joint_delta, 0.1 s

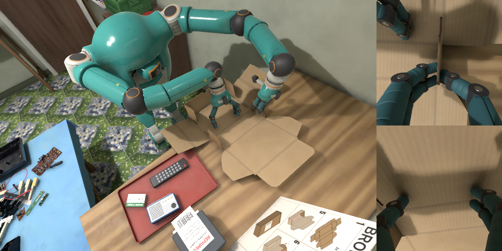R joints 112 13 -77 73 69 -86 3, 526 140 841, 31 -1 -95, 13 99 3, 99, tips 0 -59 146, 12 57 146, -12 57 146. L joints 105 56 -71 61 -85 98 117, 610 263 886, -14 0 -99, 4 100 -1, 0, tips 0 7 145, 12 -7 147, -12 -6 146. Torso joints 402. Base. Camera 883 -214 1523, -53 25 -81, 60 78 -16

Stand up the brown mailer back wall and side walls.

R490501494501494510503485t500503500i500495501m500500500 L481582519662481440582500t500476486i500519490m500518491 B500500500
